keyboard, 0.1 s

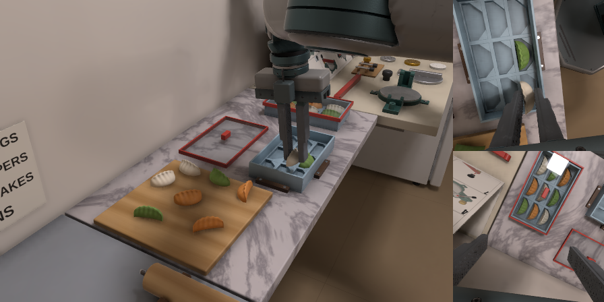R 131 248 1058, 0 100 0, -19 0 -98, 128. L 137 410 696, 13 99 -7, 85 -15 -50, 19. Camera 473, 0 50 86, 100 0 0

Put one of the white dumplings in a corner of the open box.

L> d1 f7 x2
